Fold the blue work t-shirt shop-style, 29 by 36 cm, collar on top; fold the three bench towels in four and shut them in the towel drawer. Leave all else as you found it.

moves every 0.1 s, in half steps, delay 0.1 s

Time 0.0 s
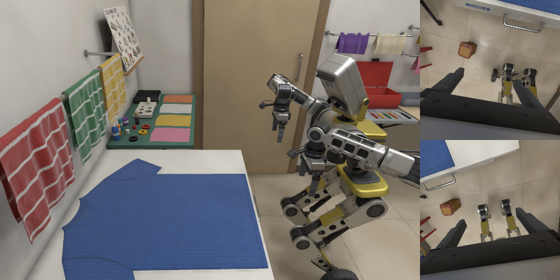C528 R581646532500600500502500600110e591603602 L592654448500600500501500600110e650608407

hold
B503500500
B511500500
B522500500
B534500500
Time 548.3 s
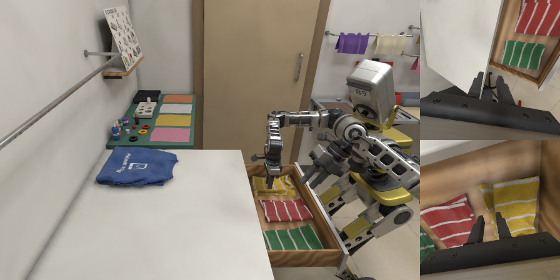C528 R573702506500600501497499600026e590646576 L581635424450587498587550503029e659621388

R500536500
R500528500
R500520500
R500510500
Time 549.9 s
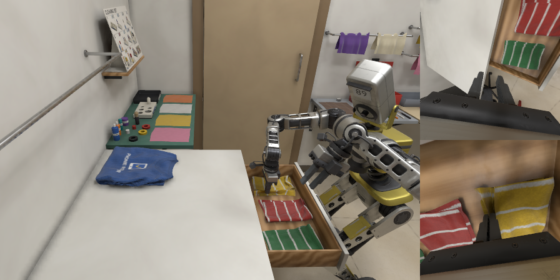C528 R573711507500600501497499600002e591651576 L581635424450587498587550503029e659621388

hold
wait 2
R499496502
R499490502
R500486503
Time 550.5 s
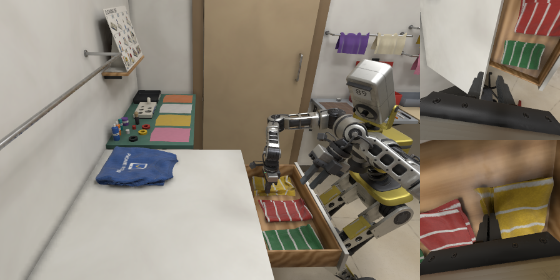C528 R573710507500600501497499600002e591651576 L581635424450587498587550503029e659621388

R499486504
R499488504
R500488503
hold
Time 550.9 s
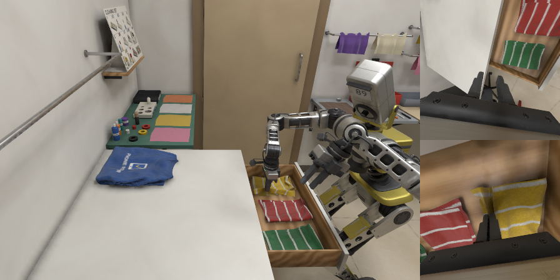C528 R573708508500600500497500600002e591650577 L581635424450587498587550503029e659621388

hold
hold
hold
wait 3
R503502500494500501500
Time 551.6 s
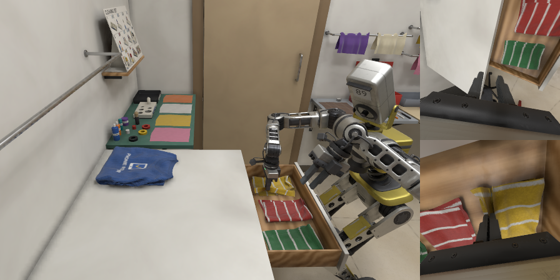C528 R573707508500600501497499600002e590649577 L581635424450587498587550503029e659621388

R501502498487500501500
R501502498478500499500
R500500497474500499500
R501500496471500499500
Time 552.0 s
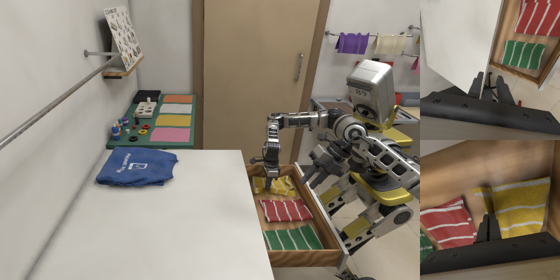C528 R573707508500599489497511599002e592651582 L581635424450587498587550503029e659621388

R500500493471500499514
R501498488481500499500
R500496483491500499526e498494499
R501496481498498499500e493490485
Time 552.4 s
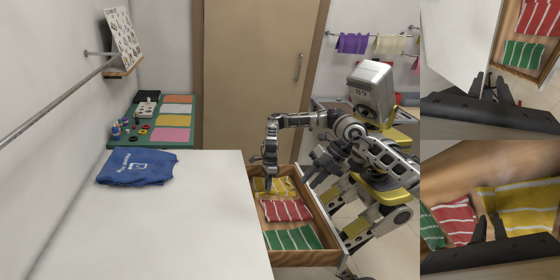C528 R573707506500596473497527596028e594655590 L581635424450587498587550503029e659621388

R500492486503500500500e494496484
R502486494507500500500e494494484
R501482498512500501500e493486483
R502480501512500501500e491480481
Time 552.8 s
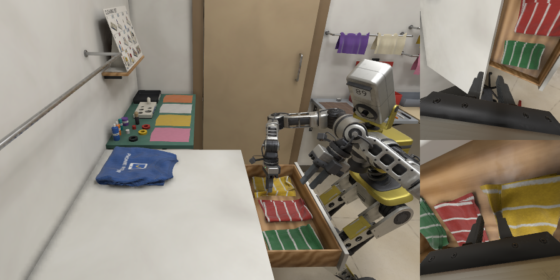C528 R574704503501597476497524597028e593653586 L581635424450587498587550503029e659621388

R504480501512500501503
R506480502512500501500
R508482503512500501500
R508484503512500501500
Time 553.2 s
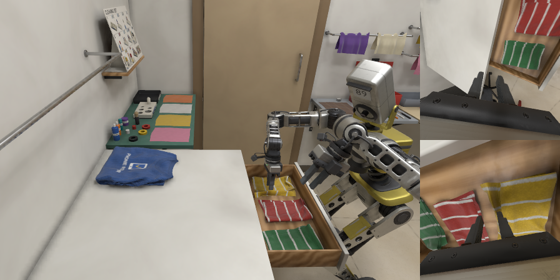C528 R575700503500599484497516599031e591649582 L581635424450587498587550503029e659622388

R509486504510500500500
R513486506510500500500
R515486506510500500503
R517486504512500501500
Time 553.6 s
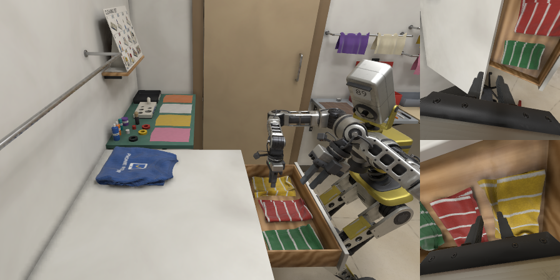C528 R577697505500600492497508600031e590646580 L581635424450587498587550503029e659621388

R517488504510500500500
R517492504507500500500
R512494504507500500500
hold
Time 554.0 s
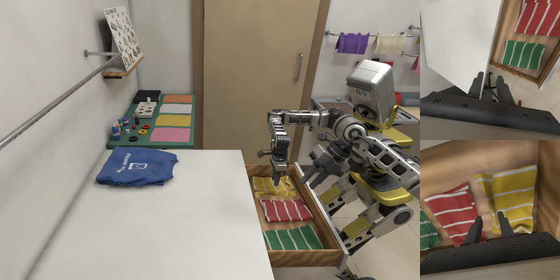C528 R580695505500600499497501600034e590644578 L581635424450587498587550503029e659621388

hold
hold
R493502503
R487504505499500502500
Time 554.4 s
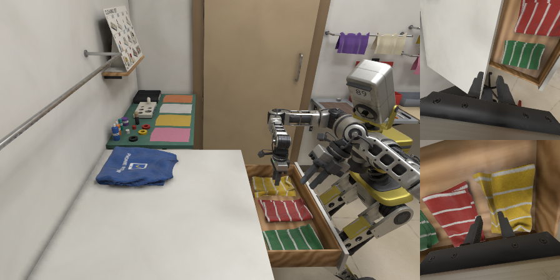C528 R581694505500600500497500600034e590643577 L581635424450587498587550503029e659621388

R480506508499500504500
R474508509499500504500
R471510509499500504500
R473512510499500504500
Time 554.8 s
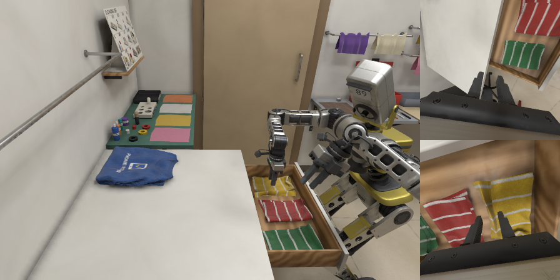C528 R576696507497600500497500600034e590644578 L581635424450587498587550503029e659621388

R473514510500500507500
R473514510
R476514510499500504500
R476516510498500506500
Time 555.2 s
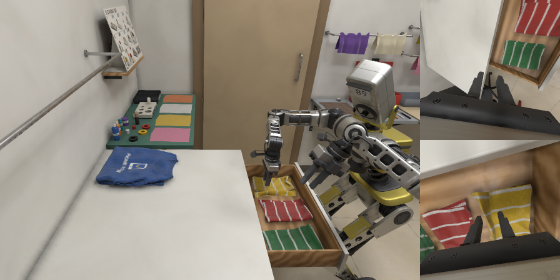C528 R570699509493600500497500600034e590645580 L581635424450587498587550503029e659622388

R474516509500500507500
R474516509501500506500
R475520507499500504500
R477522508499500504500
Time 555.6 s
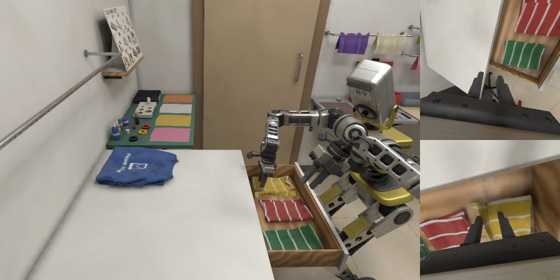C528 R565702511489599499497500600034e591646581 L581635424450587498587550503029e659622388

R483524507499500504500
R489524505
R495522504e500502497
R497518500
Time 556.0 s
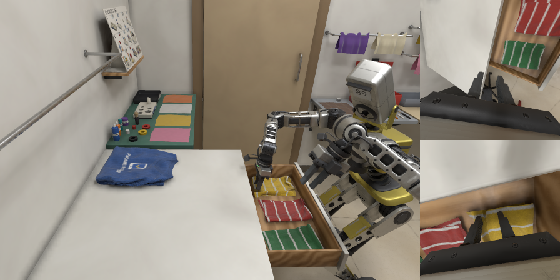C528 R561708513487599499497501600034e591648582 L581635424450587498587550503029e659621388

hold
hold
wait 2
R500502500
R500504500501500498500
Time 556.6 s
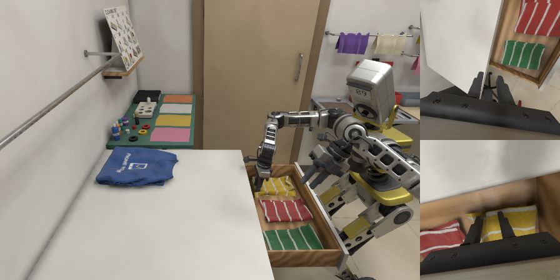C528 R561709513487599499497501600034e591649581 L581635424450587498587550503029e659621388

R501506498502500494500
R501508498501500491500
R501508498500500493500
R500508500501500496500
